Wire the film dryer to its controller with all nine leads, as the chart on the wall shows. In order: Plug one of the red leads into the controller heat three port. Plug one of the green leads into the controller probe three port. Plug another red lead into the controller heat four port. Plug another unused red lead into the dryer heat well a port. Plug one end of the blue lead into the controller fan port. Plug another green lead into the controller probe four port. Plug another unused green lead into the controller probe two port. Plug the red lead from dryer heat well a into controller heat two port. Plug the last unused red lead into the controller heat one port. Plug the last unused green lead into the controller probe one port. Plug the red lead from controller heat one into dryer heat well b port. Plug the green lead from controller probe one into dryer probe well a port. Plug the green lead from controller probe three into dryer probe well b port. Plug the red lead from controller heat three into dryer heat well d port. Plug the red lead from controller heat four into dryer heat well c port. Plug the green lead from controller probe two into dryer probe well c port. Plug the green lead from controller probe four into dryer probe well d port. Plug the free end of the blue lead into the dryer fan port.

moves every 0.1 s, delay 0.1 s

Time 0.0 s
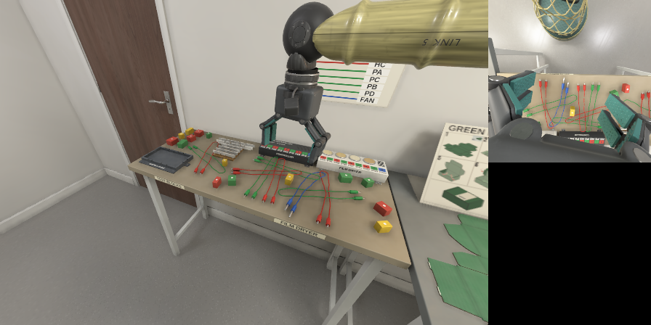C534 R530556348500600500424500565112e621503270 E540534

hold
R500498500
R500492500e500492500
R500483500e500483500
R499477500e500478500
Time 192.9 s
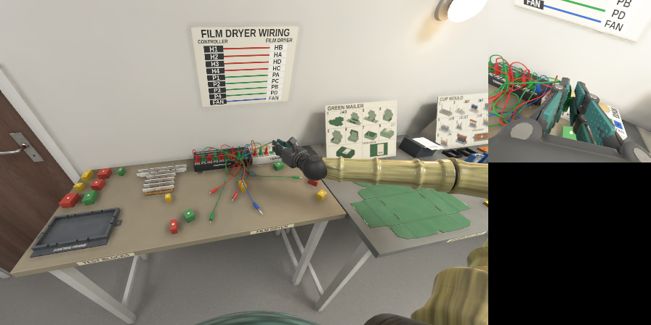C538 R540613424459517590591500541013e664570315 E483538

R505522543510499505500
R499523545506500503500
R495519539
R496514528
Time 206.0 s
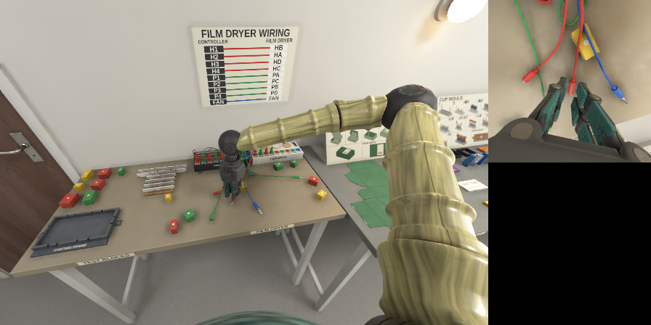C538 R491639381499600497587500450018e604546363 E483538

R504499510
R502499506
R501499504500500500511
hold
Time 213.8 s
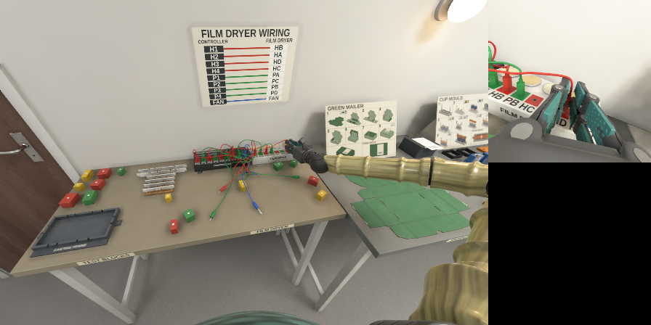C538 R562631455466518592594500535012e659575323 E483538

R500510499
R500511500
R500511500
R500507499
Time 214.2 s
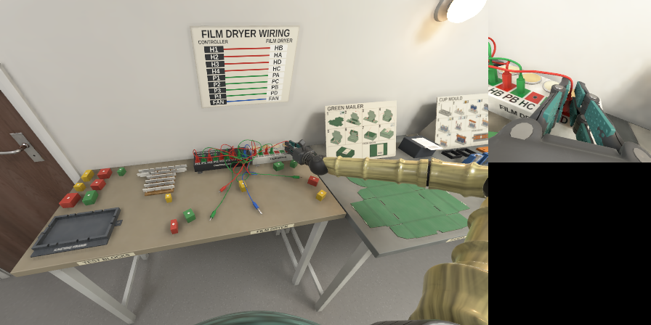C538 R562633455465518592594500535012e659576323 E483538

R500503499
R500498499
R500497499
hold
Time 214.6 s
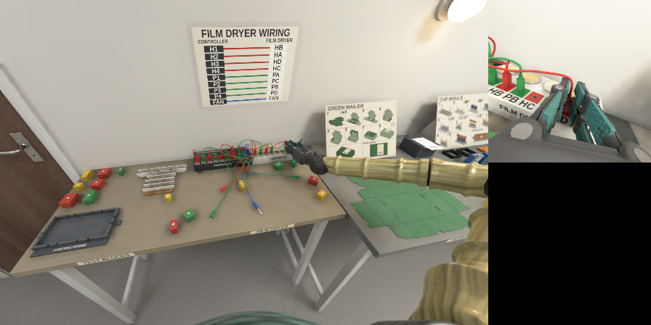C538 R562632454466519592594500535012e659575322 E483538

hold
R499499499
hold
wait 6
R499499499500500500510
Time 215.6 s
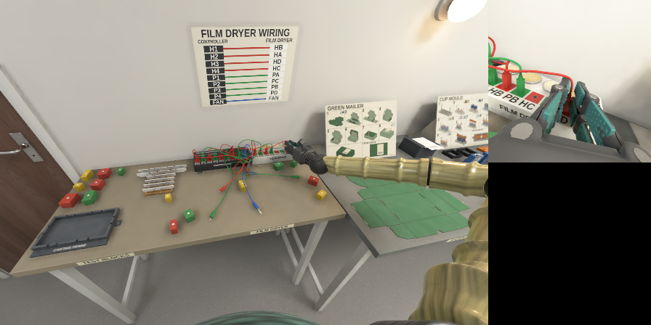C538 R561633454466519592594500535012e659575323 E483538

R499499499500500500506
R500498499
hold
R500497498
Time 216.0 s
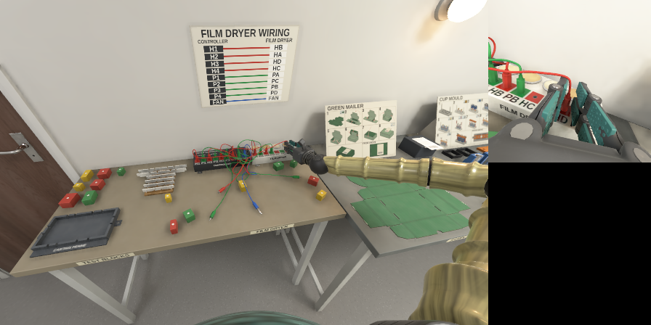C538 R562632454466519592594500535019e659575322 E483538

R501493493
R504486486
R507476479
R508467473500501500500
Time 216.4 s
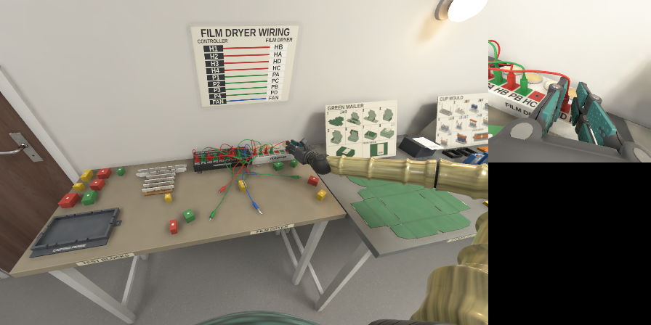C538 R563630450466520592594500535019e661575319 E483538

R508467464497504498500
R503474460492508497500
R486484463486512497500
R470493468481515496500
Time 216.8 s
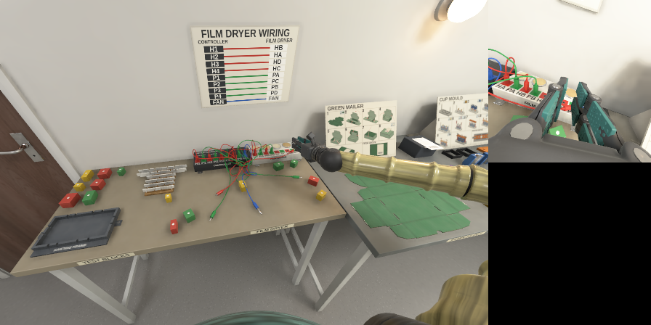C538 R565616435474528593596500527019e669574306 E483538

R459499475478517496500
R456500477477518496510e458458557
R455501479476519498500e451456558
R455502480476519500500e444457556
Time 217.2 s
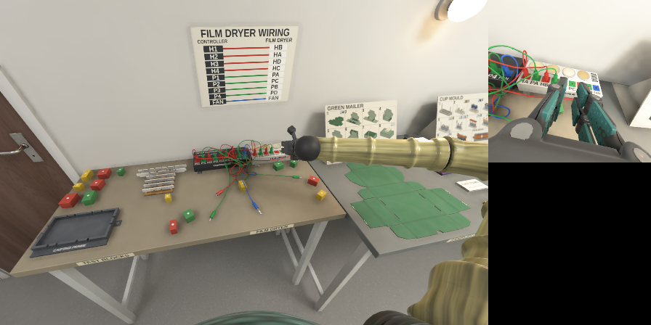C538 R548615424498556582600501502026e658561322 E483538

R454503483476519501500e441459552
R452504484476519503500e438467548
R451504483477519505500e441476541
R452504483478519506500e448484534
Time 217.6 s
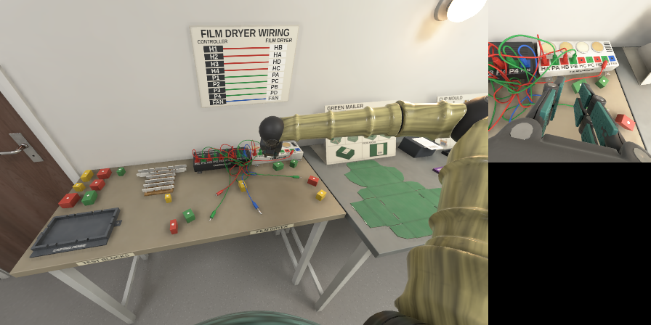C538 R527616416515583553596501471029e629543348 E483538

R453506483478519508500
R453508484478518510500
R452510485479518511500
R453513484481518512500
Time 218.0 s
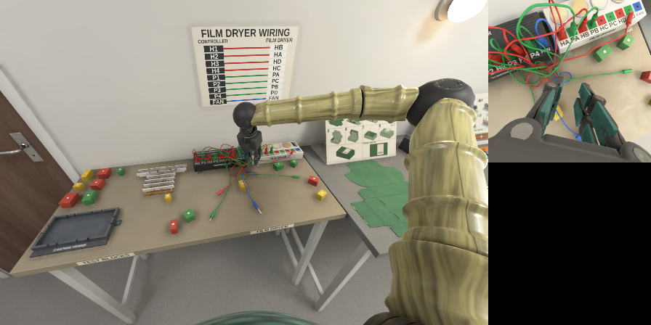C538 R506619409513597520584500446029e611541359 E483538

R454520485483517512500e476519518
R457527486486515512500e478524517
R465532490491510508500e482522514
R474532493495505505500
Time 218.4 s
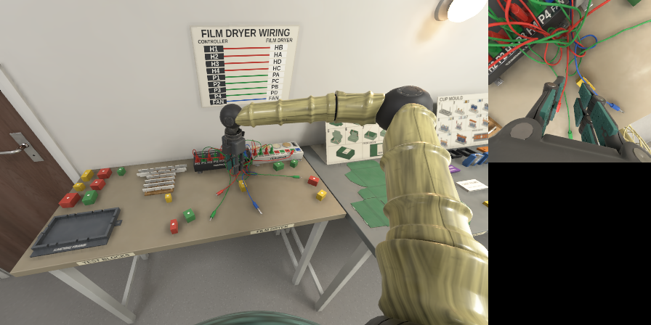C538 R490628404501600500572500431029e603546364 E483538

R482526494
R489520496500501501500
R493513498
R496508498
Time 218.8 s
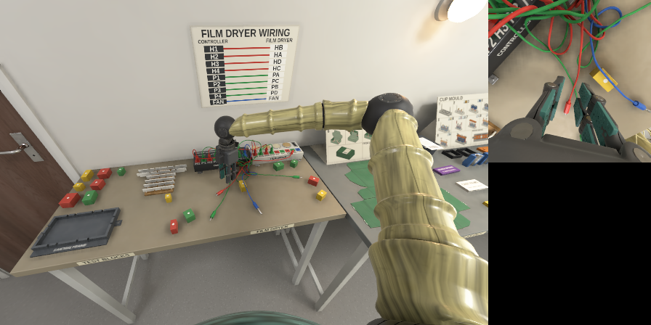C538 R483638402498600498570500429029e596552369 E483538

R498503499
hold
R499500500
hold
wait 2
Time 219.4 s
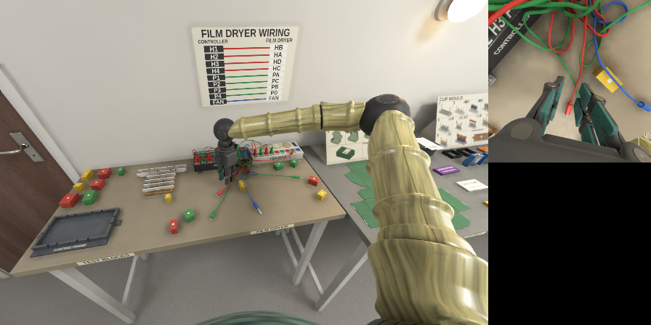C538 R483639402498600498570500429029e596553369 E483538

R500490499
R501480500500499500500
R504468501500493500500
R509463502500486500500
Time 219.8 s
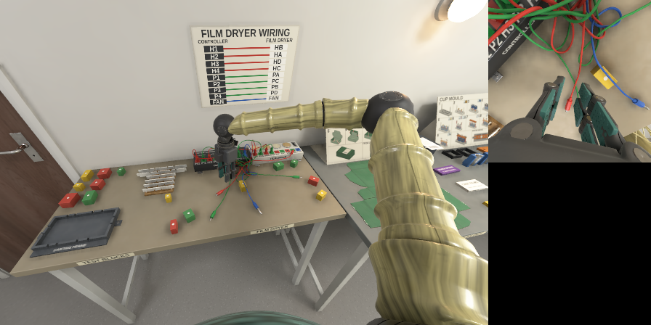C538 R484631402498600498573500432029e597549367 E483538

R518467504500477500500e517495492
R526478506500468499500
R528487507500464499500
R526491506500463500500
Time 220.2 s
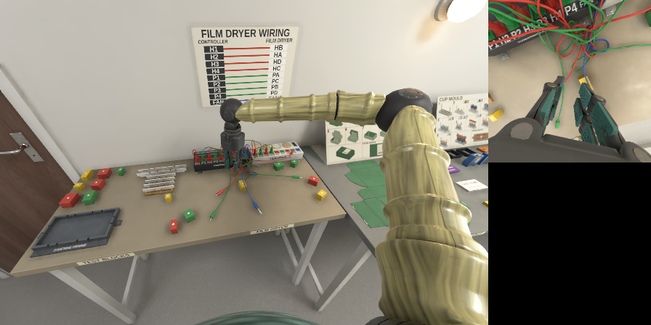C538 R492621404499600497593500463029e603548365 E483538

R525494505500463500500
R527495506500463499500e520508492
R527496507500464499500
R527497507500463500500
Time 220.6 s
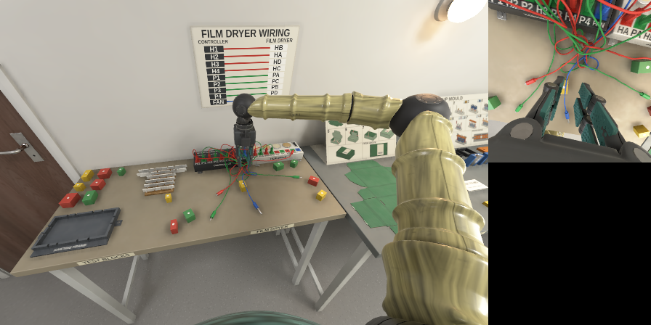C538 R505618407501600497597500524029e614551360 E483538

R526497507500463500500
R526497507501463500500
R526498508501464499500
R526498508500463499500e515508492
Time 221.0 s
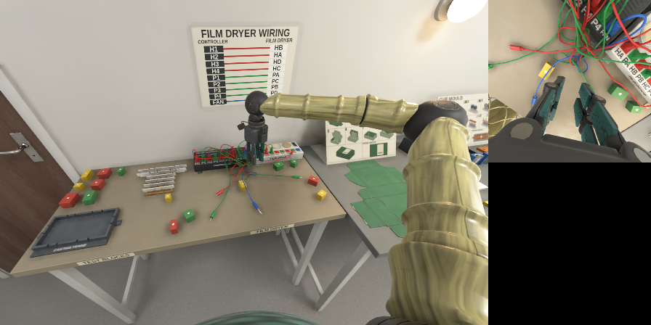C538 R517617410502600498570500572029e622553356 E483538

R525498509500463500500
R526499510500463500500
R525499511501464499500
R524499513501464499500
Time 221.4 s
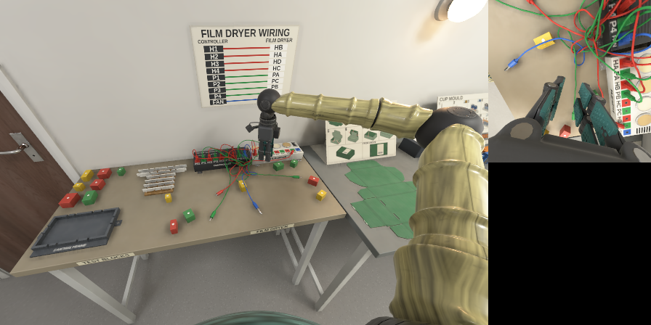C538 R527617414503600499528501596029e627555353 E483538

R524499514500463500500
R524500514500463500500e511507493
R523500514501463499500e511508493
R522501516501463499500
